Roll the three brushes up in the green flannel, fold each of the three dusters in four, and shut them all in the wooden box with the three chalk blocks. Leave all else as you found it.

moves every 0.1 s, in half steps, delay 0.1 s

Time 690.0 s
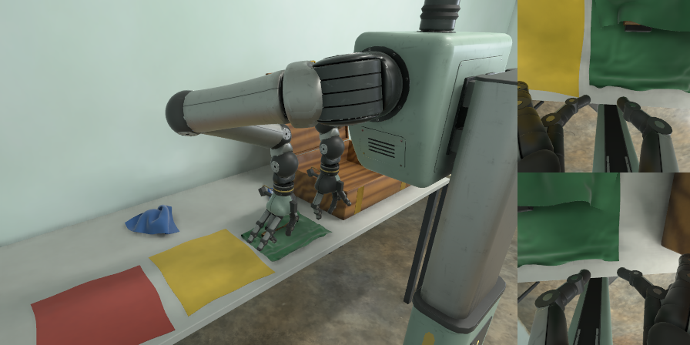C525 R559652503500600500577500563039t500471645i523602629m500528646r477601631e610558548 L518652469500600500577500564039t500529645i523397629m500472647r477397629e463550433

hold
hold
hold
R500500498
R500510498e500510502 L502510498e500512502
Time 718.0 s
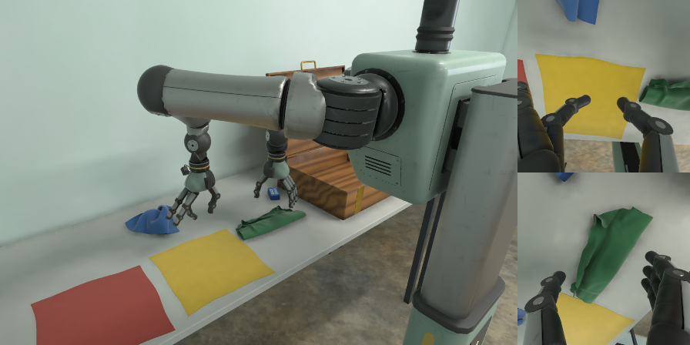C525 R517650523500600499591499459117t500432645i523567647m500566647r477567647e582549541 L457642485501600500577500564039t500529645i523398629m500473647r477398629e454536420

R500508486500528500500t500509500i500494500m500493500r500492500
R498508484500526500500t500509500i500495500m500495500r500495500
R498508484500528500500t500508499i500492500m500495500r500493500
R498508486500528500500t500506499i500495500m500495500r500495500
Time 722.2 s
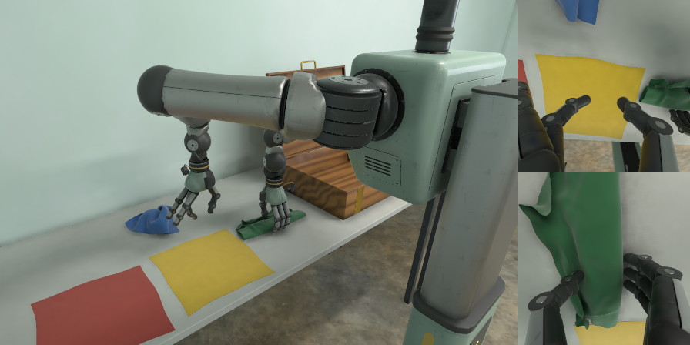C525 R515669515500600500560500420059t500461645i523538647m500538647r477538647e578565534 L457642485501600500577500564039t500529645i523398629m500473647r477398629e454536420

R502504500
R502504500
R502498500
hold
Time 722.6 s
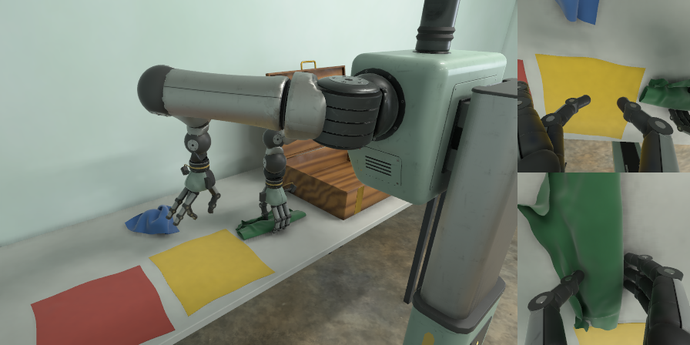C525 R515670515500600500560499420058t500461645i523538647m500537646r477538647e578565534 L457642485500600500577500564039t500529645i523398629m500473647r477398629e454536420

hold
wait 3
Rt500502500i500497500m500498500r500498500
Rt500505500i500495500m500495500r500495500
hold
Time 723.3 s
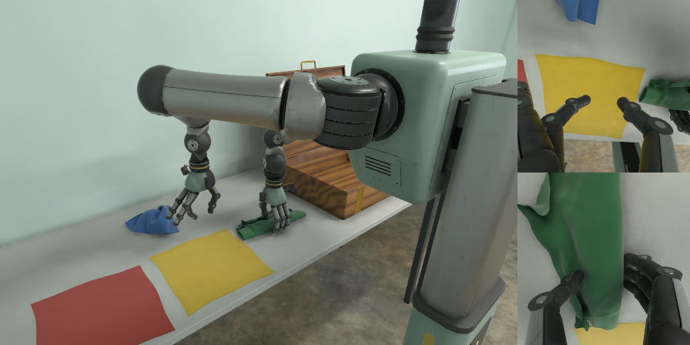C525 R515670515500600500560500420057t500462645i523537647m500537647r477537647e578565534 L457642485501600500577500564039t500529645i523398629m500473647r477398629e454536420

Rt500505500i500495500m500495500r500495500
Rt500505500i500495500m500495500r500495500
Rt500505500i500495500m500495500r500495500
Rt500505500i500495500m500495500r500495500
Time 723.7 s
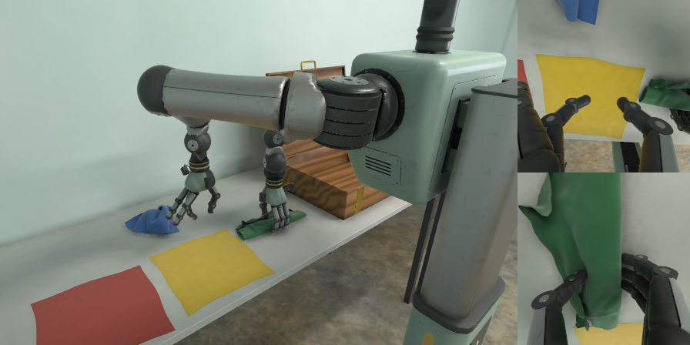C525 R515670515500600500559500420045t500468645i523531647m500530647r477531647e578565534 L457642485501600500577500564039t500529645i523398629m500473647r477398629e454536420

Rt500505500i500495500m500495500r500495500
Rt500505500i500495500m500495500r500495500
Rt500505500i500495500m500495500r500495500
Rt500501500i500494500m500495500r500494500
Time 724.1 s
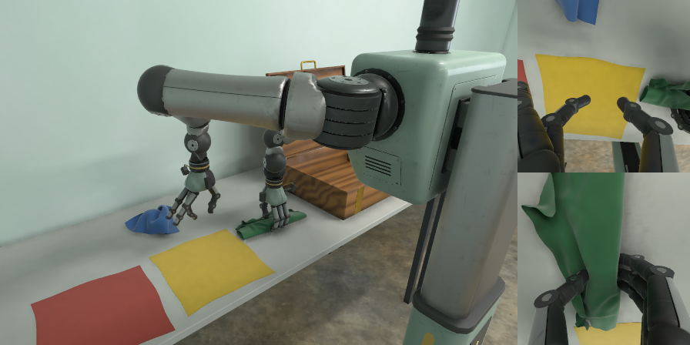C525 R515670515500600500560500420039t500469645i523528647m500526647r477527647e578565534 L457642485501600500577500564039t500529645i523398629m500473647r477398629e454536420

Rm500495500
Rt500501499i500493499m500494499r500494499
Ri500493499m500494499r500493499
Rt500502499i500493499m500494499
Rt500501500m500494500r500494500
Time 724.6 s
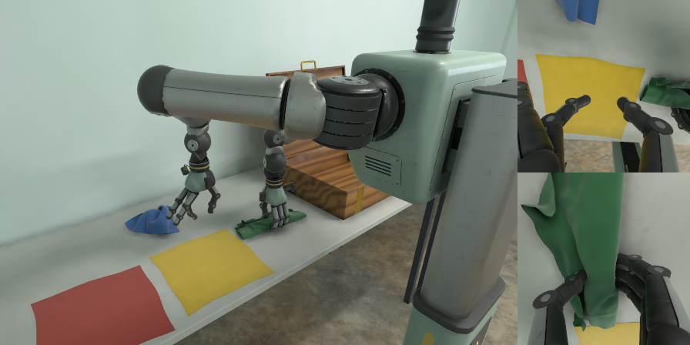C525 R515670515500600500559500420038t500466645i523524647m500522647r477523647e578565534 L457642485501600500577500564039t500529645i523398629m500473647r477398629e455536420

Rt500501500i500493500m500494500r500494500
Rt500501500m500494500r500494500
Ri500493499m500493499r500493499
Rt500501499i500492499m500492499r500492499
Rt500501499i500492499m500492499r500492499
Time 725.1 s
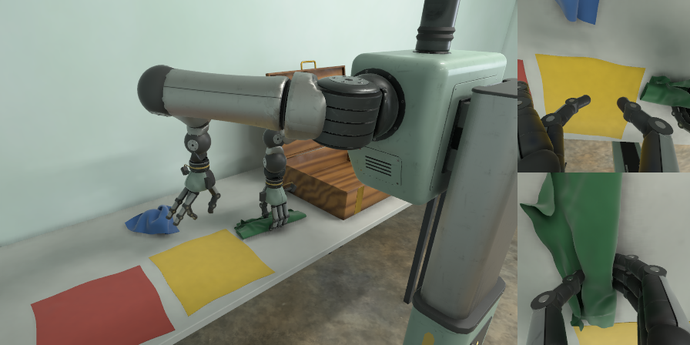C525 R515669515500600500559500420038t500463646i523520648m500518648r477519648e578565534 L457642485500600500577500564039t500529645i523398629m500473647r477398629e455536420

Rt500501499i500492499
Rt500501500i500492499m500492499r500492499
Rt500501500i500492499m500492499r500492499
Rt500501500i500492499m500492499
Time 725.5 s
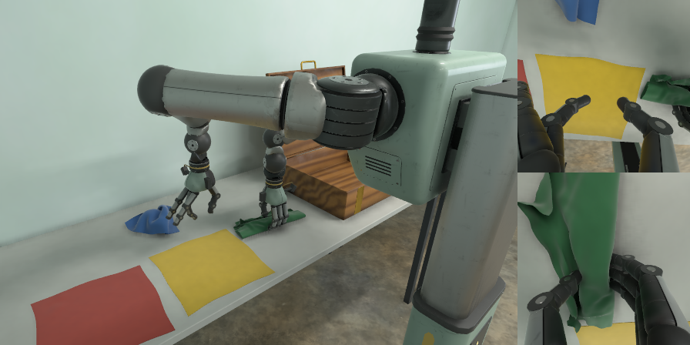C525 R515669515500600500559500420037t500458645i523516648m500513648r477514648e578565534 L457642485501600500577500564039t500529645i523398629m500473647r477398629e455536420

Rt500500499i500492499m500492499r500492499
Rt500500499i500492499m500492499r500492499
Ri500492499m500492499r500492499
Rt500501501i500492499m500491499r500492499
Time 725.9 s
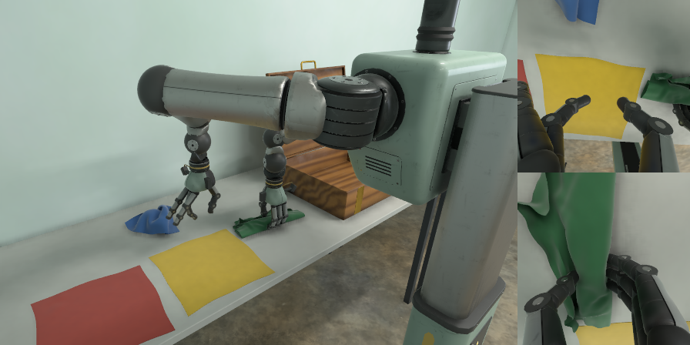C525 R515669515500600500559500420038t500454645i523511648m500509648r477510648e578565534 L457642485501600500577500564039t500529645i523398629m500473647r477398629e455536420

Rt500502501i500492499r500492499
Rt500501500i500491498
Rt500507500i500495497m500495497r500495497
Rt500513499i500493496m500493496r500493496
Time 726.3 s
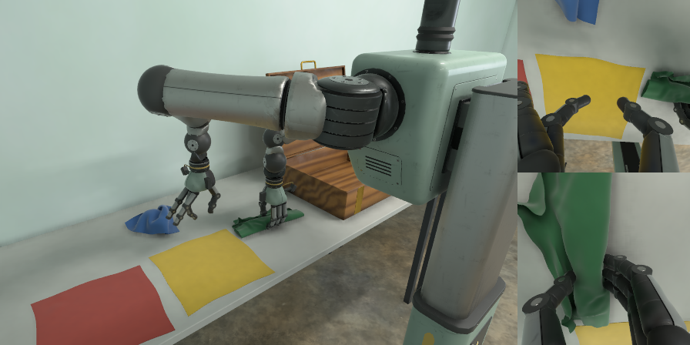C525 R515669515500600500560500420037t500449645i523507648m500504648r477505649e578565534 L457642485500600500577500564039t500529645i523398629m500473647r477398629e455536420

Rt500519499i500492495m500491495r500491495
Rt500519499
hold
hold
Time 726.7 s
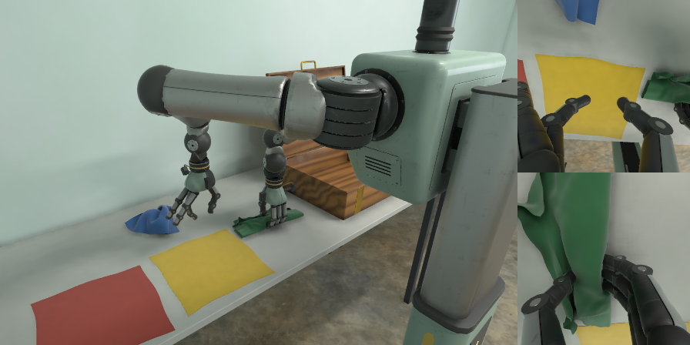C525 R515670515500600500559500420036t500449644i523506647m500503647r477504647e578565534 L457642485501600500577500564039t500529645i523398629m500473647r477398629e455536420

Ri500492497
hold
hold
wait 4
R502494500
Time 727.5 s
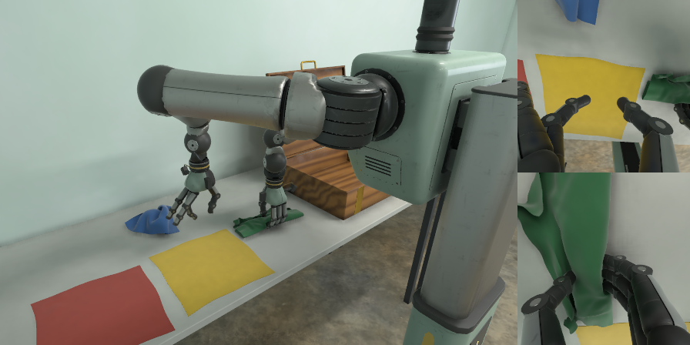C525 R515670515500600500559500420036t500450644i523506647m500503647r477503647e578565534 L457642485501600500577500564039t500529645i523398629m500473647r477398629e454536420

R504490500500498500500
R502486500t500516500m500492497r500493497
R502484500t500512500i500495498m500494498r500495498
R504484500t500510500m500495498r500496498
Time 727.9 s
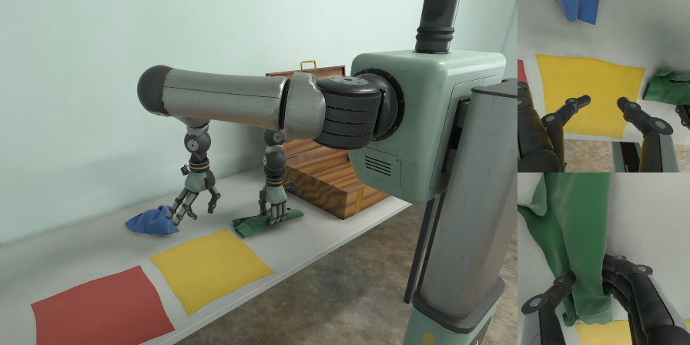C525 R515667515500600500560500420036t500450644i523506647m500504648r477503647e579564535 L457642485501600500577500564039t500529645i523398629m500473647r477398629e454536420

R504484500
R502482500
R502480500
R504476500
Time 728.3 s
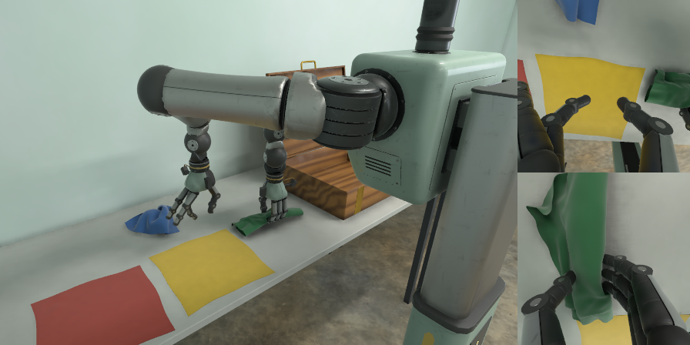C525 R515664515500600500560500420037t500450644i523506647m500504648r477503647e579563535 L457642485501600500577500564039t500529645i523398629m500473647r477398629e454536420

R504474500
R504474500
R506474502
R506472502
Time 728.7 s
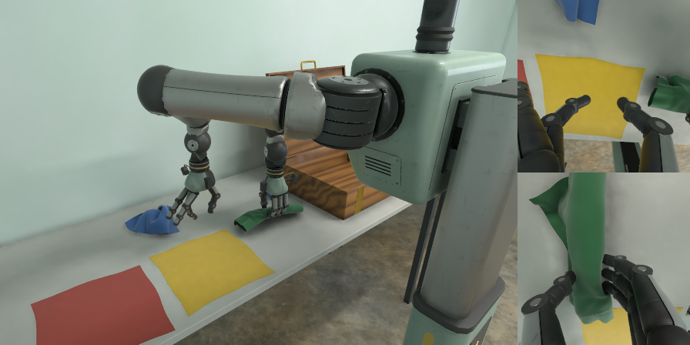C525 R516659515500600500560500420037t500450644i523506647m500504648r477503647e580559537 L457642485501600500577500564039t500529645i523398629m500473647r477398629e454536420

R504472502500498500500t500512500m500494497r500496498e500474506
R504474500t500513500i500494497m500493497r500495498e498466506
R504474500t500515500i500493497m500492496e496470504
R506472500t500516500i500492497r500494498e498474504
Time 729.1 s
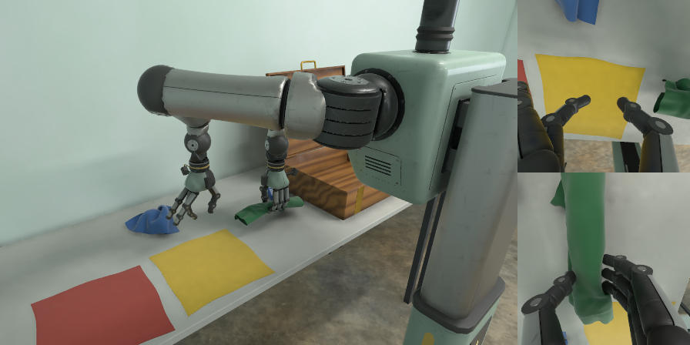C525 R516653516500600500561500421036t500450644i523506647m500504648r477502646e580553539 L457642485501600500577500564039t500529645i523398629m500473647r477398629e454536420

R506472502t500518499i500491496m500491495r500494497e500476504
R504472502m500490496e496472502
R504476500500498500500e498472502
R504484500r500494497
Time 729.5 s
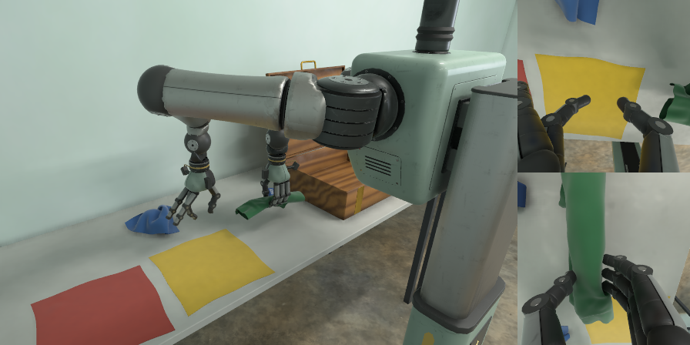C525 R517648516500600500561500421036t500450645i523506647m500504648r477502646e580547540 L457642485501600500577500564039t500529645i523398629m500473647r477398629e454536420

R504494500t500516500i500492497m500491496r500495498
Rt500511500i500494498m500493497r500497499
Rt500513500i500493497r500496498
Rt500514500m500492497r500495498
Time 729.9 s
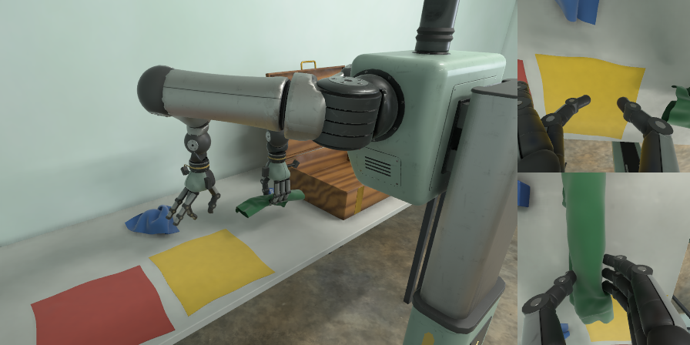C525 R517647516500600500562500421036t500450645i523506648m500504648r477502647e580547540 L457642485501600500577500564039t500529645i523398629m500473647r477398629e454536420

Rt500516499i500492496m500491496
Rt500517499i500491496r500494497
Rt500518499m500490495
hold
R504490500r500494497
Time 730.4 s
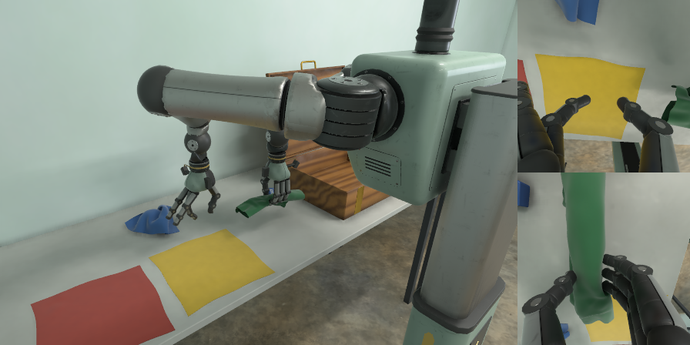C525 R517647516500600500562500421036t500451645i523506647m500504648r477502646e580547540 L457642485501600500577500564039t500529645i523398629m500473647r477398629e454536420

R506470502
R508450506e504456506
R510442506e504440506
R508442506e502440500
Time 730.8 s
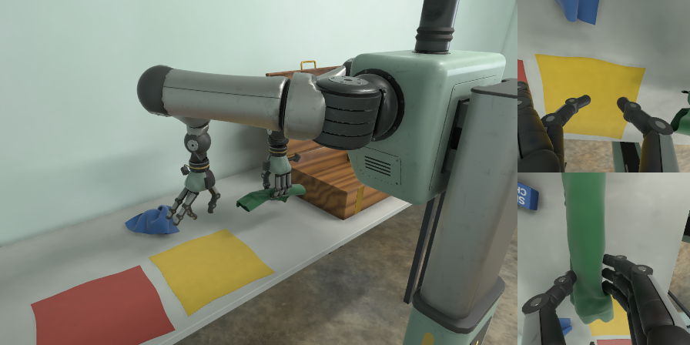C525 R518638517500600500562500421036t500451645i523506647m500504648r477502646e581538541 L457642485501600500577500564039t500529645i523398629m500473647r477398629e454536420

R508444506e502442498
R510444508500498500500e506438498
R516450512e512444500
R522458518e522458506
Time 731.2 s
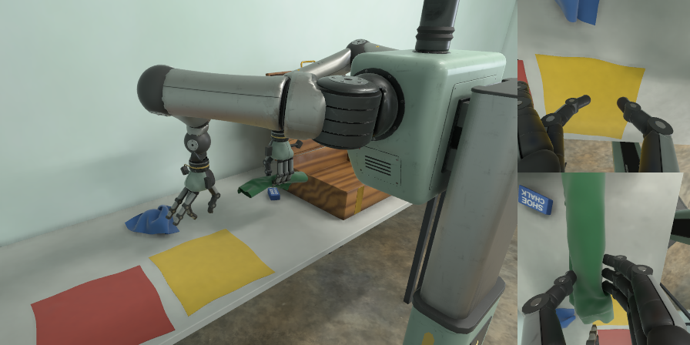C525 R519628519499600500562501422036t500451645i523506647m500504648r477502646e583528541 L457642485501600500577500564039t500529645i523398629m500473647r477398629e454536420

R530466528e532476514
R539476535
R549486545
R555492553
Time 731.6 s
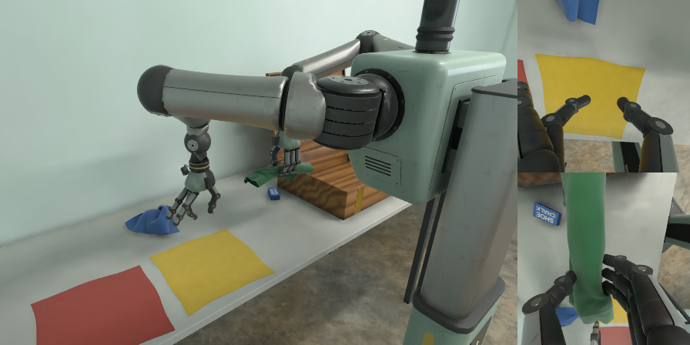C525 R525622525499600500562500422036t500451645i523506647m500504648r477502646e590522544 L457642485501600500577500564039t500529645i523398629m500473647r477398629e454536420

R557496555
R557496555
R557498553t500515500i500492497m500492497r500495498
R559498555t500510500i500494498m500494497r500497499e556494513
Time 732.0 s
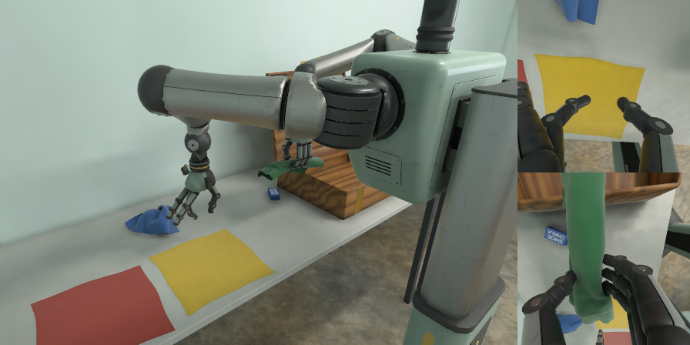C525 R538621537499600500562500422036t500451645i523506647m500504648r477502646e603521549 L457642485501600500577500564039t500529645i523398629m500473647r477398629e454536420

R557496555
R557496553502498500500
R557498553
R557498555
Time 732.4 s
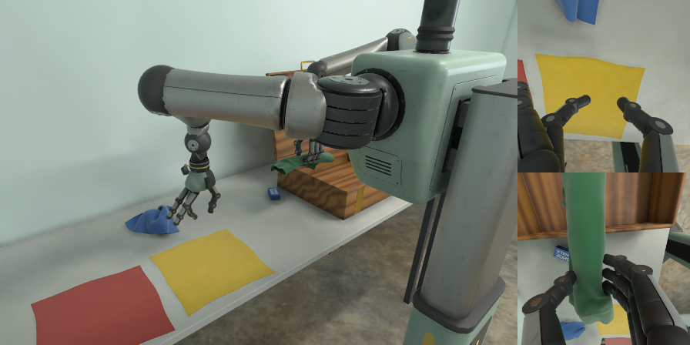C525 R550621549499600500563501422036t500450645i523507648m500504648r477502647e616520552 L457642485500600500577500564039t500529645i523398629m500473647r477398629e454536420

R557496555
R557496553
R557498553e542498499
R557498555e538496497
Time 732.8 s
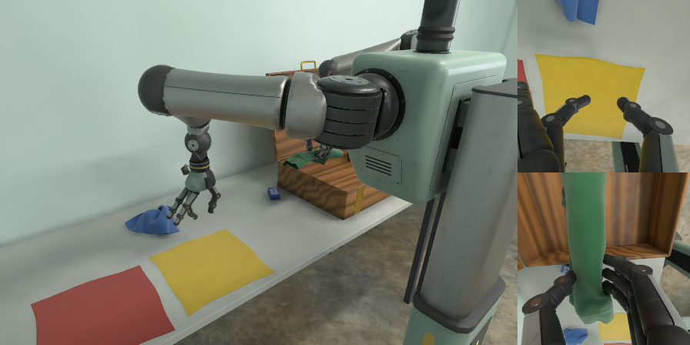C525 R562621562500600500563500422036t500450645i523507648m500504648r477502647e629521553 L457642485500600500577500564039t500529645i523398629m500473647r477398629e454536420

R555496555e540510499
R555496553e538514499
R555500551
R551502549
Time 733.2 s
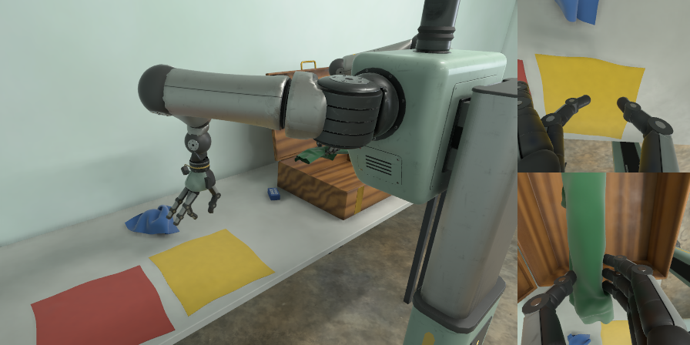C525 R574621574499600500563500422036t500450645i523507648m500504648r477502647e639522552 L457642485500600500577500564039t500529645i523398629m500473647r477398629e455536420

R545508541t500511500i500493497m500493497r500496498
R536516533t500510500i500494497r500497498
R528528524
R518534516502498500500
